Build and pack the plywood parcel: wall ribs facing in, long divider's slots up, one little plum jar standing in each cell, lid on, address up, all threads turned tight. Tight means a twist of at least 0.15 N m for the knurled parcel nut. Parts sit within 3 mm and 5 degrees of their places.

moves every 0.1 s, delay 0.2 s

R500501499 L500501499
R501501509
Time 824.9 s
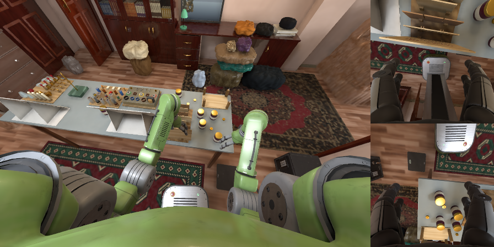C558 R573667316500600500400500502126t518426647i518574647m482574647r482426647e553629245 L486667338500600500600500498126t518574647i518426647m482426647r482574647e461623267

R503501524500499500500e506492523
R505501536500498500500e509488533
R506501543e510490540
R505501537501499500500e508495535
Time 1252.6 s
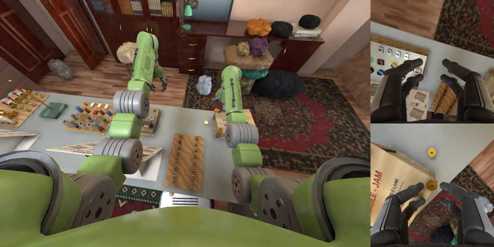C559 R558661378500600500428500569031t518476647i518523647m482523647r482477647e555609301 L462635395500600500599500511038t519527647i518473647m482473646r482527646e458586318

R491500501501440500500
R490500498500440500500
R491500497500441500500
R492500495501441500500
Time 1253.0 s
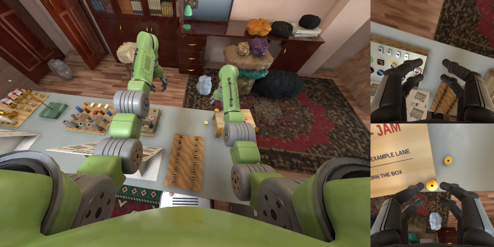C559 R555661379500600500400500492031t518476647i518523647m482523647r482477647e553612302 L462635395500600500599500511038t519527647i518473647m482473646r482527646e458586318

R493501493501440500500
R494501492500440500500
R496501491500440500500
R498500490500441500500
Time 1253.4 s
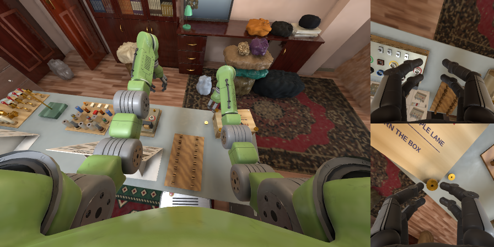C559 R552661377500600500440500420031t518476647i518523647m482523647r482477647e552615300 L462635395500600500599500511038t519527647i518473647m482473646r482527646e458586318

R499501489500441500500
R501503490500441500500
R503505491500444500500
R503504494500464500500
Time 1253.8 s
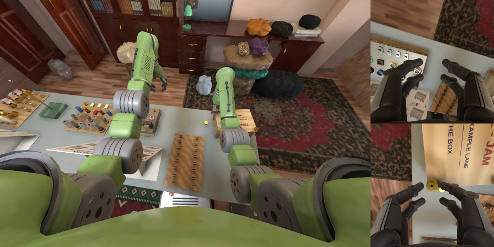C559 R551661374500600500511500401031t518476647i518523647m482523647r482477647e552618298 L462635395500600500599500511038t519527647i518473647m482473646r482527646e458586318

R501502497500486500500
hold
hold
hold
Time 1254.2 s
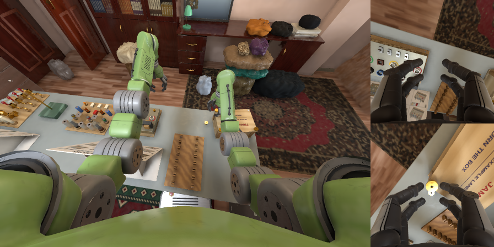C559 R551663372500600500560500420031t518476647i518523647m482523647r482477647e552622297 L462635395500600500599500511038t519527647i518473647m482473646r482527646e458585318

Rt500506500i500495500m500495500r500505500
R499500500500501500500
Rt500506500i500495500m500495500r500505500
R500500499500501500500t500505500i500495500m500495500r500505500
Rt500504499i500495499m500496499r500504499
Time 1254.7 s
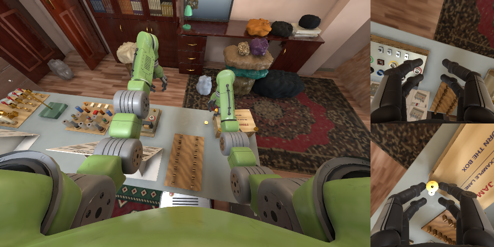C559 R551662372500600500559500419023t518481647i518520647m482520647r482480647e552621297 L462635395500600500599500511038t519527647i518473647m482473646r482527646e458586318

R500501499500504500500t500510496i500485495m500486495r500513495
R498501502500524500500t500517492i500477489m500480490r500520490
R497501506500546500500t500514493i500481491m500486493r500514493
R498500508500559500500t500512495i500483493m500495498r500505498
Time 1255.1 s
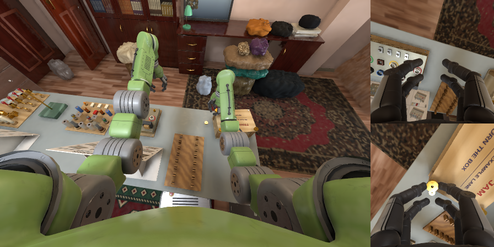C559 R551662372500600500554500416019t518484647i518518647m482510644r482490644e552621297 L462635395500600500599500511038t519527647i518473647m482473646r482527646e458586318

R500500508500562500500t500510496i500485494m500498499r500502500
R502500508500563499500i500484494m500497499r500503499
R504500507500563499500
R505500506501563500500
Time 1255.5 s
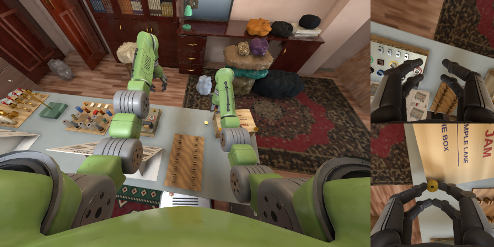C559 R551663376500600499464499407018t518484646i518518646m482506642r482493642e552615300 L462635395500600500599500511038t519527647i518473647m482473646r482527646e458586318

R507500505501563500500
R508500503500563500500e504490505
R509500501500563500500e504493505
R509500499500563500500
